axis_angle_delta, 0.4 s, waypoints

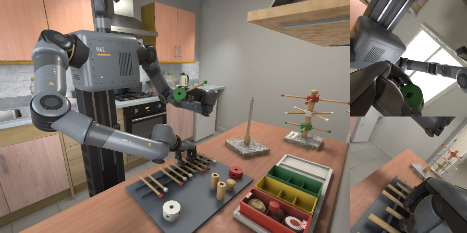R 459 98 50, 3 19 -98, 15 97 19, 22, tips 17 27 123, 25 66 124, 6 66 124, -13 40 66. L 404 120 335, 40 -89 22, 92 39 -10, 46, tips 17 -14 124, 26 -77 125, 6 -76 124, -14 -43 56. Base. Camera 873 -457 474, -62 72 -30, 76 65 0

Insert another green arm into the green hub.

right position: 0.0 0.0 0.0; rotation: 0.67 0.73 -0.16 0.2; gripper: 2.2; thumb: 0.0 0.0 0.0; index: 0.0 0.1 0.0; middle: 0.0 0.1 0.0; ring: 0.0 0.0 0.0
left position: 0.2 0.2 0.3; rotation: 0.24 -0.82 0.52 16.6; gripper: 3.1; thumb: 0.5 -4.2 -1.3; index: -0.1 2.2 -0.5; middle: -0.1 2.2 -0.8; ring: 0.0 0.0 0.0
base: 0.0 0.0 0.0
